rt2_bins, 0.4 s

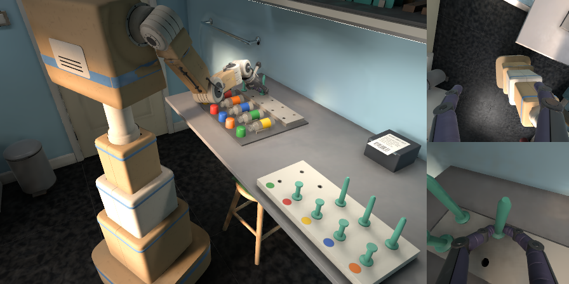R 619 -281 42, 70 -7 -71, -10 -99 0, 13, tips 0 -13 146, 0 16 147. L 272 216 200, 0 0 -100, 0 -100 0, 126, tips 0 75 146, 0 -74 147. Base. Camera -563 -919 671, 64 52 -57, 61 -79 -4

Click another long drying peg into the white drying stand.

0 128 127 146 128 128 128 255 128 132 126 128 121 125 128 128 128 128 128 128 0 128 128 128 128 128 128 128 128 128
